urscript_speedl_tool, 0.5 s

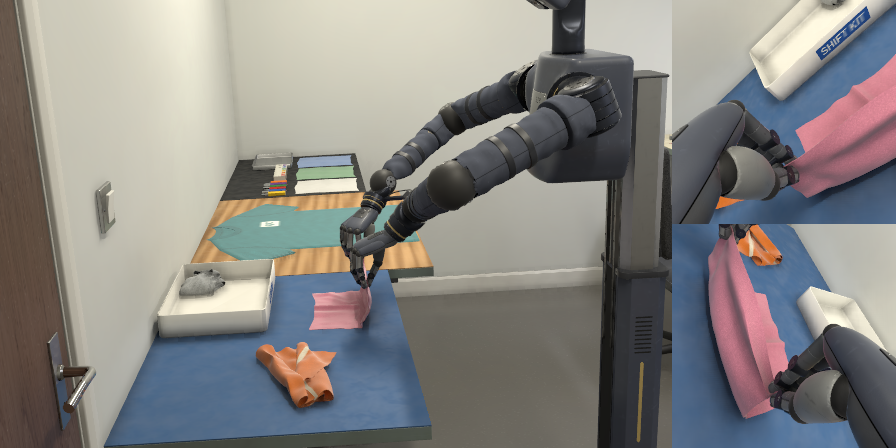R 27 653 2047, -9 99 -10, -65 -14 -75, 0, tips 13 40 125, 20 50 125, 4 48 126, -13 47 122, -28 48 109. L 34 634 1819, -14 99 0, 99 14 -8, 0, tips 15 -40 125, 20 -52 126, 4 -48 126, -13 -47 122, -28 -49 110. Base. Camera 748, -1 26 97, 100 6 0

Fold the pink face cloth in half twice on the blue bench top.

speedl(in_tool([-0.051, 0.041, 0.031, 0.21, 0.00, 0.00]), a=5) # right
rq_move(255) # right
set_thumb([0.000, 0.000, 0.000]) # right
set_index([0.000, 0.000, 0.000]) # right
set_middle([0.000, 0.000, 0.000]) # right
set_ring([0.000, 0.000, 0.000]) # right
set_little([0.000, 0.000, 0.000]) # right
speedl(in_tool([-0.005, -0.076, 0.044, -0.28, 0.02, 0.00]), a=5) # left
rq_move(255) # left
set_thumb([0.000, 0.000, 0.000]) # left
set_index([0.000, 0.000, 0.000]) # left
set_middle([0.000, 0.000, 0.000]) # left
set_ring([0.000, 0.000, 0.000]) # left
set_little([0.000, 0.000, 0.000]) # left
set_base([0.000, 0.000, 0.000])
